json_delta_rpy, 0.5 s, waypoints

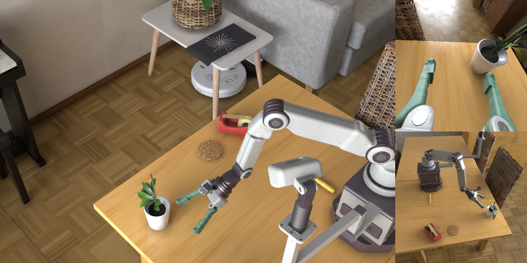R 373 423 76, 25 77 -58, 95 -31 0, 100. Camera -280 1034 1375, 49 -49 -72, -70 -72 1

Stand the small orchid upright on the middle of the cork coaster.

{"arm": {"position": {"x": 62.8, "y": -40.9, "z": -2.0}}}
